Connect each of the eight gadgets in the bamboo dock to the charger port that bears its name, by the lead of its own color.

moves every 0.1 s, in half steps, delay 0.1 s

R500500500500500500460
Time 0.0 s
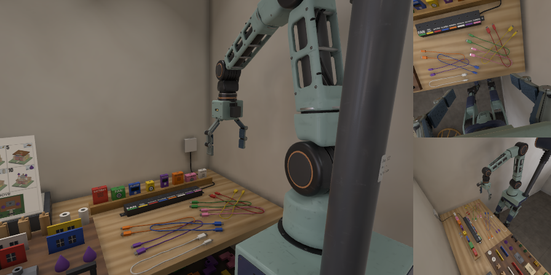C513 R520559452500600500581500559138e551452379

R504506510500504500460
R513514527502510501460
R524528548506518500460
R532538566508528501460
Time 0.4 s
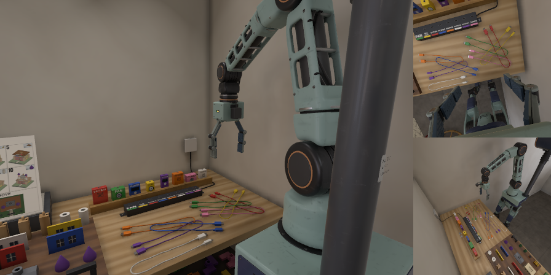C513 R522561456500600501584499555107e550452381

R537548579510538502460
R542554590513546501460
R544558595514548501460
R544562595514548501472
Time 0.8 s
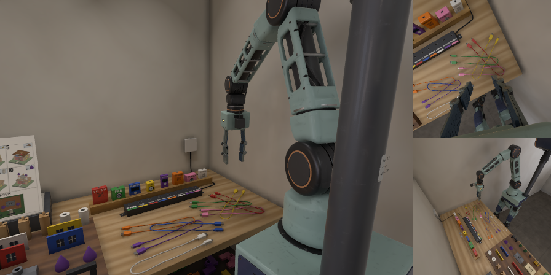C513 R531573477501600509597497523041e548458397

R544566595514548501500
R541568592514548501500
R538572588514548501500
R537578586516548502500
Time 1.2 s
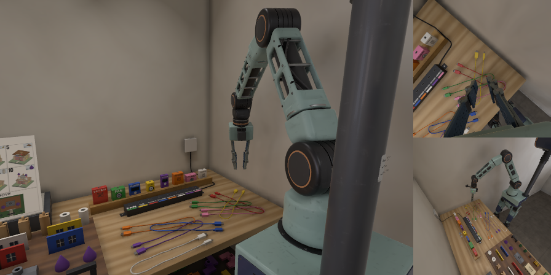C513 R539586494504599516600497492028e546465409

R530574570514542501500
R522564548511532500500
R512548529509522499500
R505530515506512500500
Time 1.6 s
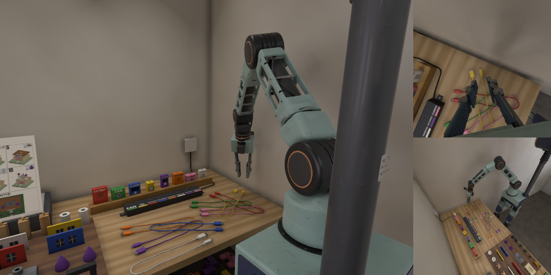C513 R546601507509597522594499465028e541477422

R501516507
R501508503
hold
hold
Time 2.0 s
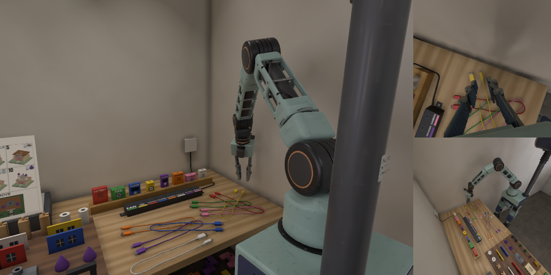C513 R546605509510597524592500461028e539480425

hold
R498500499500502500500
hold
R500500500500500500500
hold
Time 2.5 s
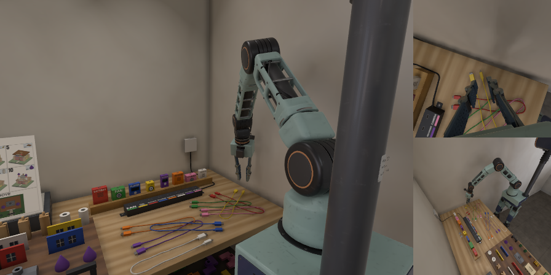C513 R546605508510597524592500461028e539480425

hold
R500504500500500500493
R500526504
R501550509
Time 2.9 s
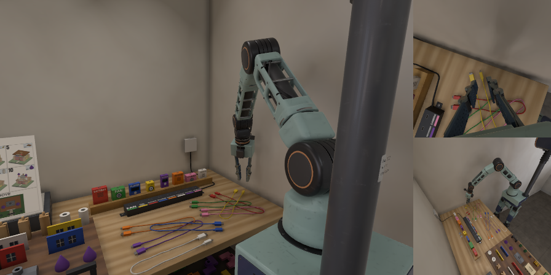C513 R546607509510597524592500461021e539482426

R501566513
R503566514
R504556512
R503540510
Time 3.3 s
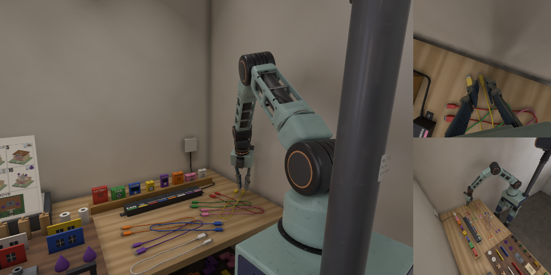C513 R547619511510597523592500461021e538489431

R502526505
R500514504
R499508502
R500502500
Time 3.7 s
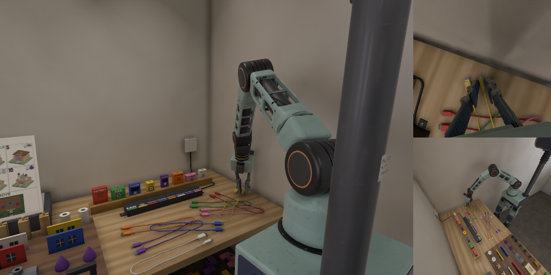C513 R547624513510597524592500461021e538494435

R500502500500498500479
hold
R500502500500500500500
R500500500
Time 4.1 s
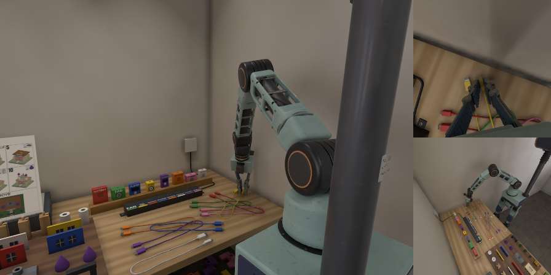C513 R547624513510597524592500461011e538494435

hold
hold
hold
hold
R496480500500494500500
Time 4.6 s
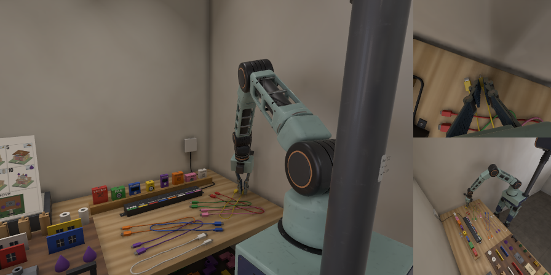C513 R547624513510597524592500461010e538493435

R489460500500486500500
R479450498500470500500
R468452500500452500500
R451458498500440500500
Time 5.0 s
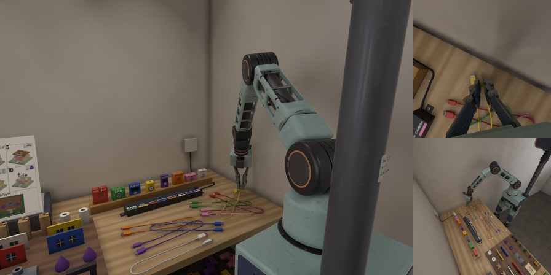C513 R542615512505597526598500483010e543487431

R438468494500434500500
R430480492500432500500
R429490489500432500500
R429494483499432502500
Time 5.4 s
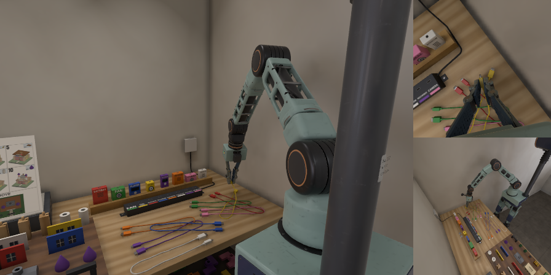C513 R528610511492597525595499532010e549484430

R431496474499432502500
R437500464500432500500
R442504455500432500500
R447506449499430502500
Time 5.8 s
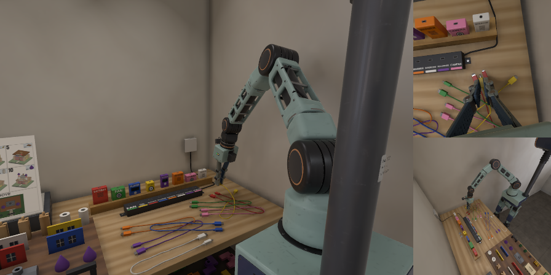C513 R514610503481597518567499574010e555485431

R454508443497430501500
R462514439500432500500
R465522441500434500500
R474528453500444500500
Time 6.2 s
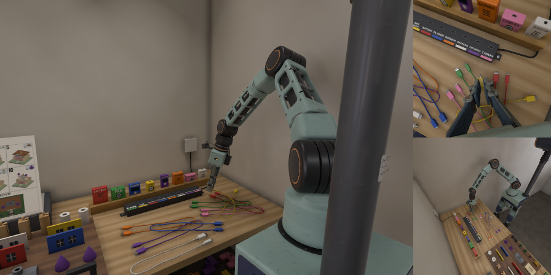C513 R505613491475597506522499598010e561487433

R483530467498458499500
R491526479497476501500
R497522490499490502500
R500514496502496501500
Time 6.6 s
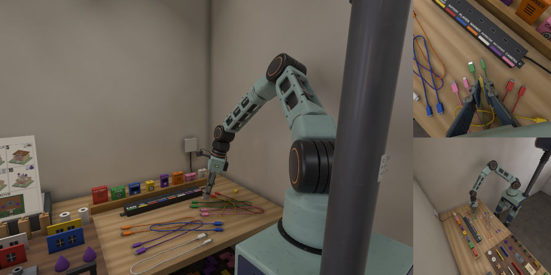C513 R503618486474597500500500600010e562492436

hold
R498502499
hold
hold
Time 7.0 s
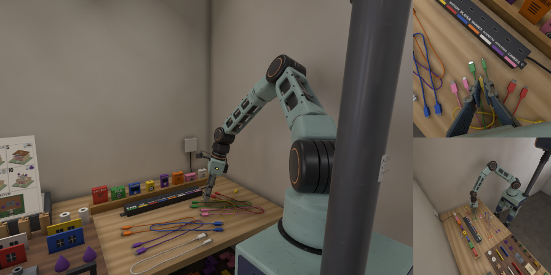C513 R502619485474597500499500600010e562492436

hold
hold
R498512499500492500500
R496522499500486500500
R496522500500490500500
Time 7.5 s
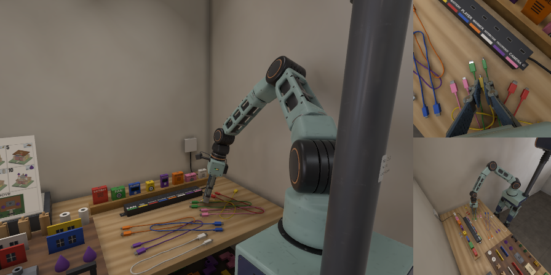C513 R502621485474597499495500600010e562493437

R498514499500496500510
R498508499500500500508
R500502500500500500500
R500500500
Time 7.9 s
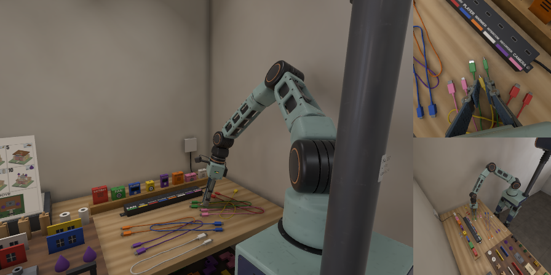C513 R501624485474597498493500600018e562496438

hold
hold
hold
R500480500
R500460500498506499500
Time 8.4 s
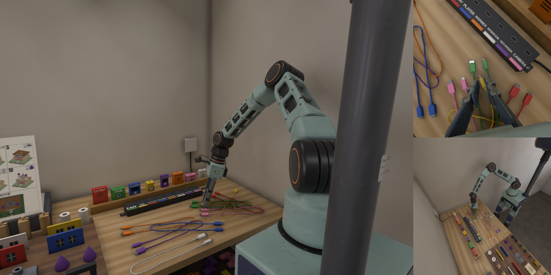C513 R502622485474597498492500600018e562495438

R499462502493526501500
R502478501488546504510
R501488503483560504500e501488492
R502488501480566503500
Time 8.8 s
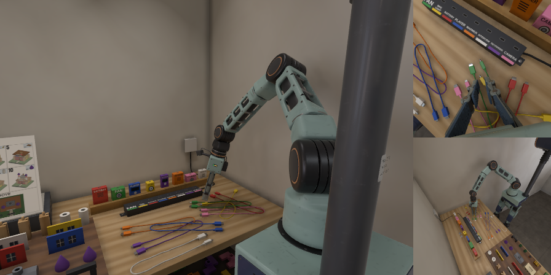C513 R502617485472596498516506598020e562491436

R501490503479570504500
R501490503479570504500
R502490501477570504500
R499488502477568504500
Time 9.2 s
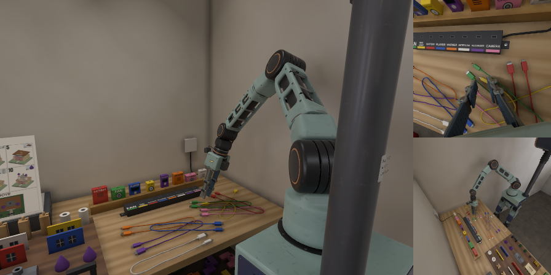C513 R502614486469595498568524570028e560488433

R501490503477568504500
R501492503476568506500
R501490503476566506500
R501490503474568505500
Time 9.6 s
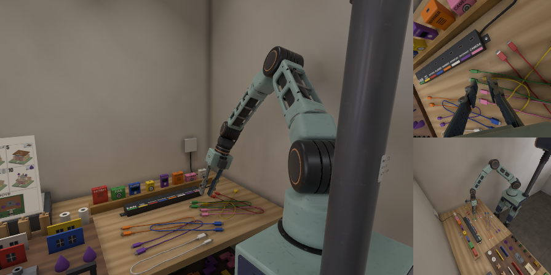C513 R502612486465593499591535523028e558486432

R501490503473568504500
R500492504473568504500
R502490505473568504500
R501490503473566504500
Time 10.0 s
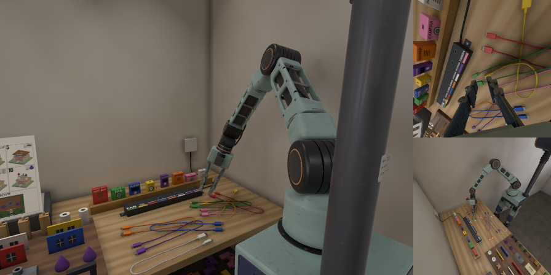C513 R503610487462592499589537475028e555484431

R501490503472564506500
R502492505470566505500
R502492505470566505500
R500492504470566505500
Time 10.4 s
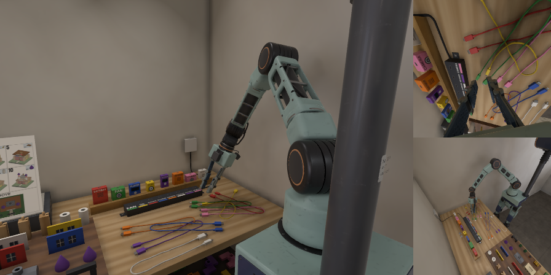C513 R503608488457590499559527424028e552483429

R502492505468566504500
R502492505468564504500
R500492504473554504500
R500494504480540503500
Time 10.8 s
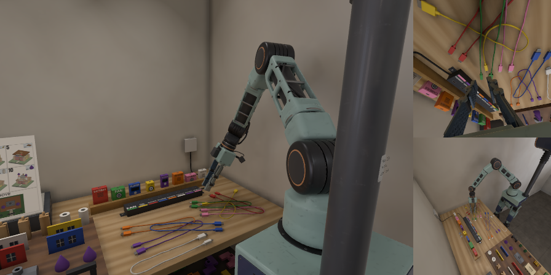C513 R503606489454589500521510403028e550482429

R500494504486528503500
R501496503491518501500
R500498500496510500500
hold
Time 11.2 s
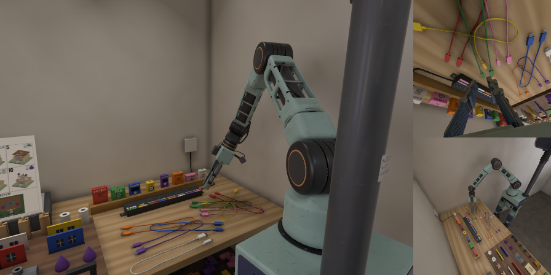C513 R503605490453588500501500400028e549482428

R500500500500502500500
hold
hold
hold
R486514503499496508495
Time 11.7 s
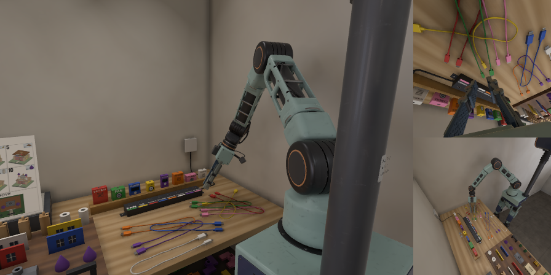C513 R503605490453588500500500400028e549482428

R473530504499494519500
R468544504499494525500
R469550503499492530500e554568548
R471550502499492530500e555576546
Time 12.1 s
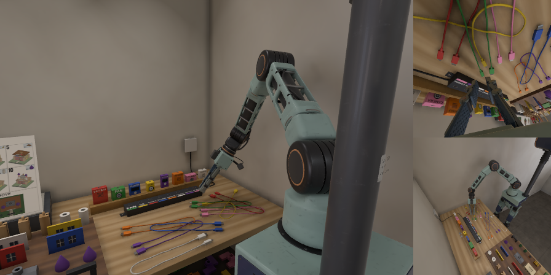C513 R498612490441581497504499400023e556493437

R480550503499494525500e545574539
R485544500500496515500
R489538500501498507500
R494526500
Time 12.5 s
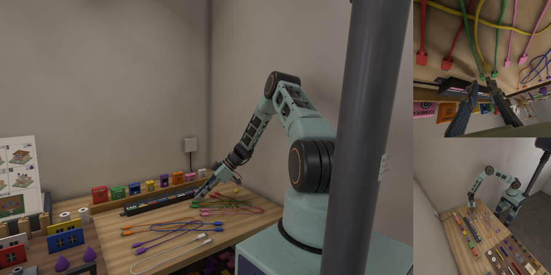C513 R494621491430572494509500400023e562504442

R498516499500500500477
R501510498
R500510496
R501510498
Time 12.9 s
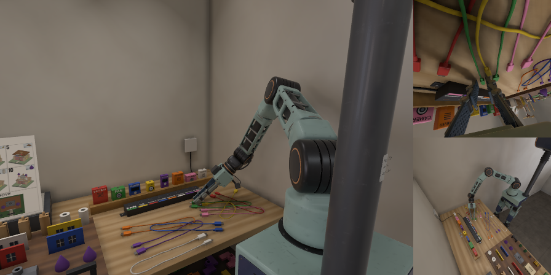C513 R493624490429570493509500400019e562507444

hold
hold
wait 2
Re489500500
Re466496499
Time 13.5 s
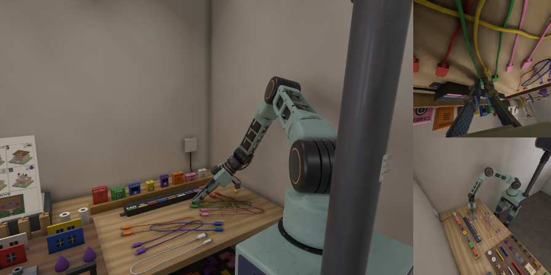C513 R493624490429570493509500400010e562507444

Re445492497
Re435492496
Re431496494
R501508498501500498500e430498491
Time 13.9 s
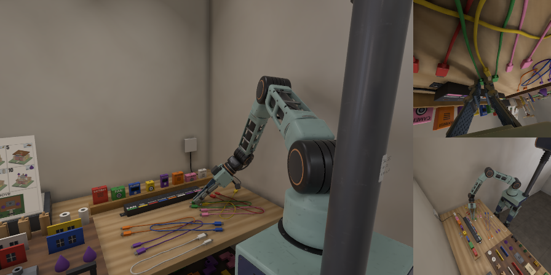C513 R493624490429570493509500400010e553505443

Re430504492
Re428510491
Re429514489
R499510497e428518486
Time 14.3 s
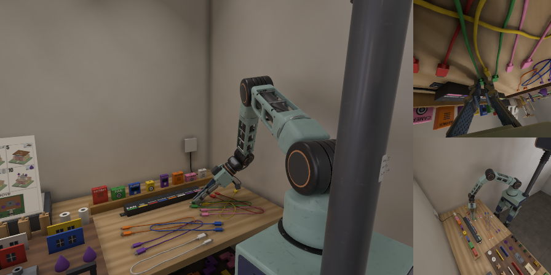C513 R493624490429570494509500400010e539506441

Re428524486
R503498499501496496500
R513480501507492492500
R526452504517484490500
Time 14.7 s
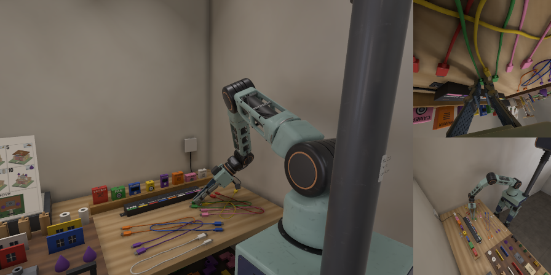C513 R494624490430571493510501401010e527507438

R537424504529474486500
R546408503538464481500e490420451
R550396498543458478500e488412437
R554390494546454475500
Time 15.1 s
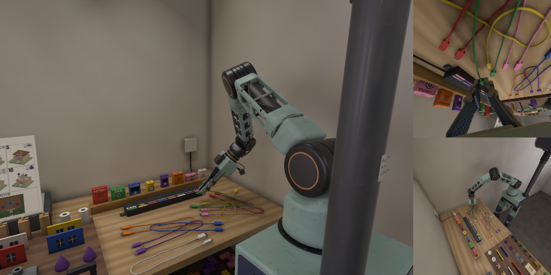C513 R502607491440580498532522408010e526490427

R556388490546454475500
R555388485546454475500
R553388480547454474500
R550388477547452474500
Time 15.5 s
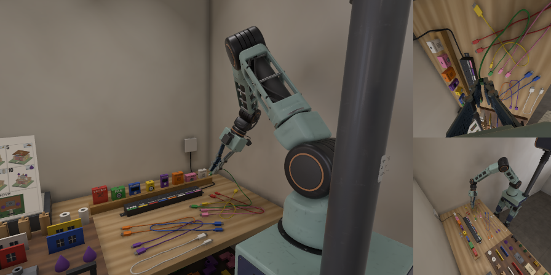C513 R512586489452587508561540432010e528474413

R547386474546452475500
R546384471546454475500
R540384469547454474500
R534382468549454474500
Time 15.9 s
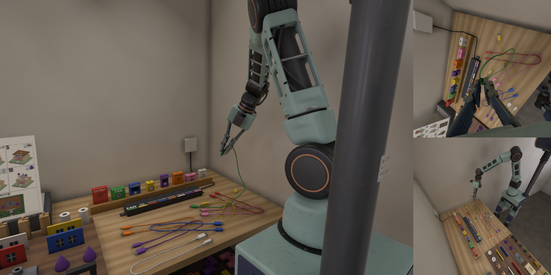C513 R524558482464589528588542480010e544453382

R529382471548452476500
R526386474546456477500
R520396478541460478500e617504413
R513404479538464481500
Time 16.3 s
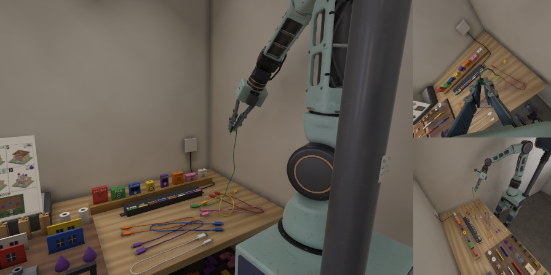C513 R529536477466583545594528519010e563450363

R499502502500500500500
hold
hold
R500500500
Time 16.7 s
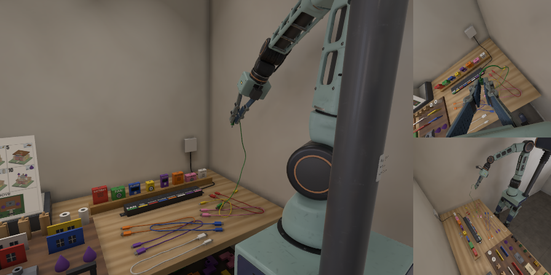C513 R530532476467581548594523526010e568450359

hold
hold
hold
hold
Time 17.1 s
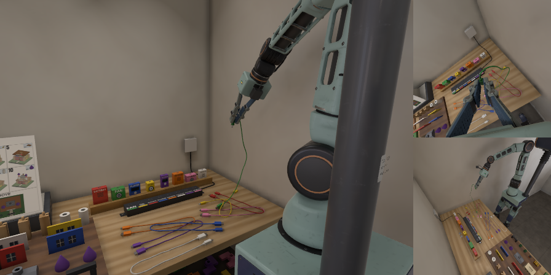C513 R530532476467581548594523526010e568450359

hold
hold
hold
hold
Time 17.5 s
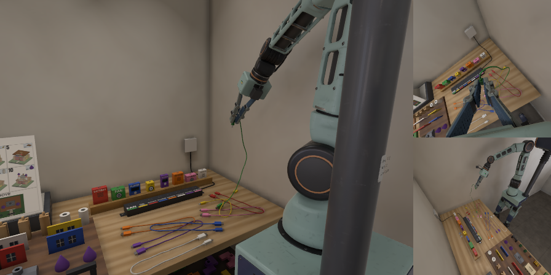C513 R530532476467581548594523526010e568450359

Re510502502
Re522502504
Re528504505
Re532506506
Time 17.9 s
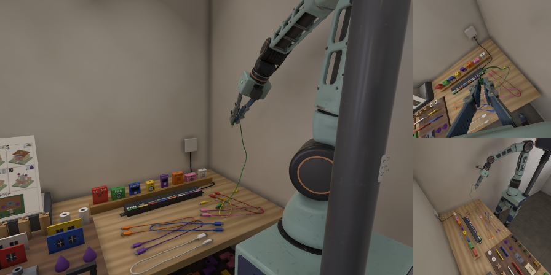C513 R530532476467581548594523526010e572451360

Re536508508
Re538508509
Re539508509
Re540510512
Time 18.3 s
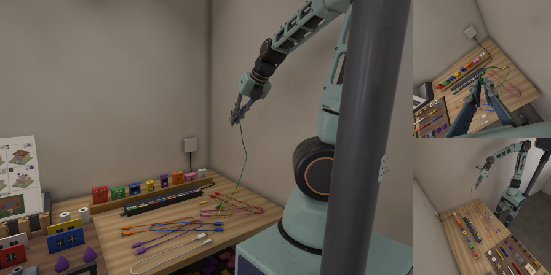C513 R530532476467581548594523526010e578452361

Re540512512
Re529510509
hold
hold
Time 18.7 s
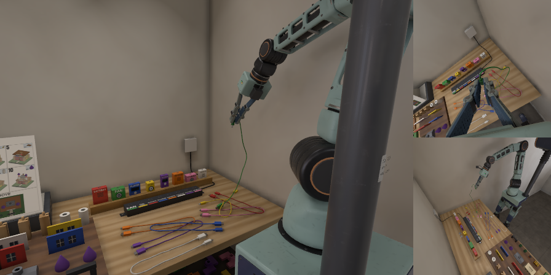C513 R530532476467581548594523527010e586454363

E501500
E514500
E539500
E572500
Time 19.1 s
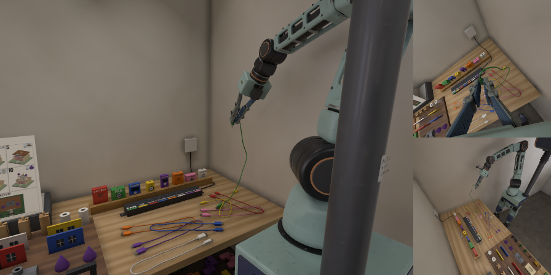C513 R530532476467581548594523526010e586454363

E604500
E629500
E643500
E645500
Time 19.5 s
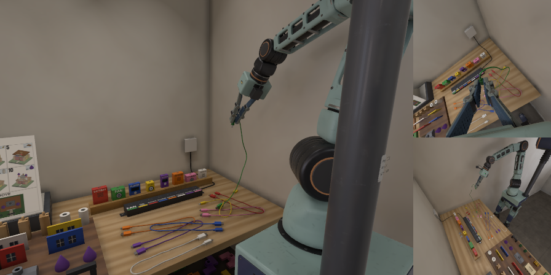C513 R530532476467581548594523526010e586454363

E635500
E613500
E582500
hold
